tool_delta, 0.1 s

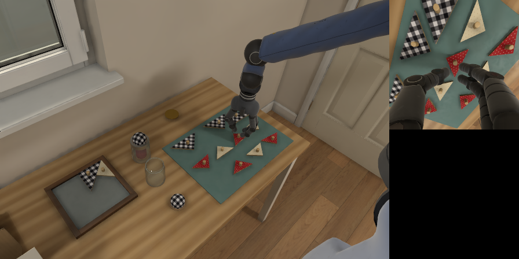R 237 862 826, 0 100 -1, 93 -1 -38, 18, tips 0 -21 177, 15 20 178, -15 19 178. Camera 1691, 4 72 69, 100 -6 0

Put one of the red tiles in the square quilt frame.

R504504511501501499501t500500500i500500500m500500500
